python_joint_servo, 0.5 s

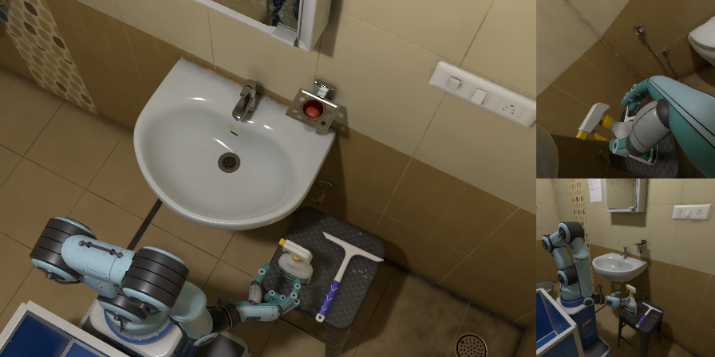R joints 84 -28 88 118 132 74 -92, 495 -294 661, 97 2 -24, 0 -99 -10, 71, tips 18 11 148, 29 100 149, 7 100 149, -12 48 79, -25 47 71. Camera 74 -446 2456, 34 17 -93, 47 -88 1
arm.servo_j([1.468, -0.496, 1.534, 2.061, 2.309, 1.284, -1.601])
arm.gripper.move(0.071)
arm.move_thumb(0.018, 0.011, 0.148)
arm.move_index(0.029, 0.100, 0.149)
arm.move_middle(0.007, 0.100, 0.149)
arm.move_ring(-0.012, 0.048, 0.079)
arm.move_little(-0.025, 0.047, 0.071)

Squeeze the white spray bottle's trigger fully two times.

arm.servo_j([1.442, -0.473, 1.538, 2.051, 2.340, 1.296, -1.615])
arm.move_middle(0.008, 0.100, 0.150)
